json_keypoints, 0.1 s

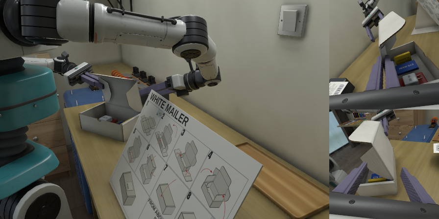R 498 -149 162, -16 92 -35, 93 2 -36, 83. L 481 87 166, 6 -97 -25, -97 0 -24, 6. Base. Camera -289 -738 494, 77 51 -38, 54 -84 -3
{"right": {"points": [516.4, -259.8, 204.7, 449.4, -150.2, 180.7, 545.7, -148.2, 143.5]}, "left": {"points": [473.8, 202.8, 196.6, 468.5, 87.0, 163.1, 493.8, 86.9, 169.3]}, "base": [0.0, 0.0, 0.000]}

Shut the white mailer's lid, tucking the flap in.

{"right": {"points": [527.2, -253.5, 193.1, 440.4, -148.3, 186.1, 545.3, -147.7, 108.8]}, "left": {"points": [443.7, 204.2, 182.9, 446.4, 88.2, 149.6, 469.0, 88.0, 162.2]}}
